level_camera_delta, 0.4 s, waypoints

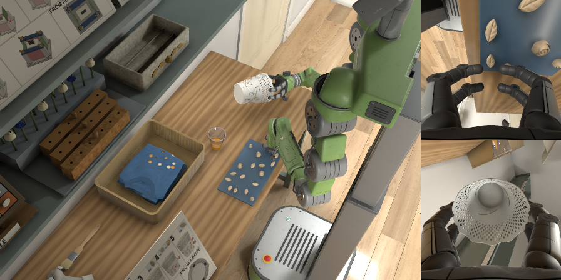R 273 1445 1433, -89 -14 -43, 46 -32 -83, 112, tips 19 -65 147, 18 64 147, -18 64 147, -18 -62 147. L 339 1581 1201, 15 94 31, -91 0 42, 24, tips 18 20 130, 18 -20 130, -18 -20 131, -18 20 130. Base. Camera 1606, 2 78 62, 100 -3 0

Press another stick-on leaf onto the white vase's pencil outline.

R500500500500500500485t499525503i500455501m501457501r500537501 L500509500500500500489t500495500i500508500m500508500r500492500 B500500500
